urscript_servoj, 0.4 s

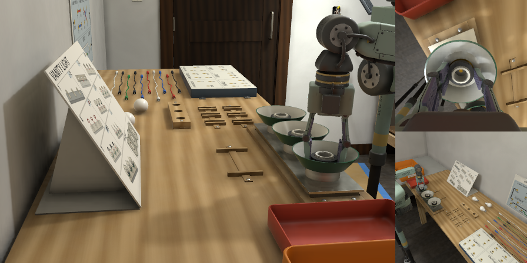R joints -98 101 75 114 74 99 100, 556 273 923, 0 0 -100, 88 -48 0, 52. Torso joints 608. Base. Camera 1029 1041 1253, -24 -92 -31, -97 25 1
servoj([-1.7152, 1.7672, 1.3142, 1.9888, 1.2838, 1.7194, 1.7469])
rq_move(144)
set_torso([0.608])
set_base([0.000, 0.000, 0.0000])

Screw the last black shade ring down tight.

servoj([-1.7189, 1.7588, 1.3123, 1.9953, 1.2881, 1.7149, 2.3254])
rq_move(152)
set_base([0.000, 0.000, 0.0001])
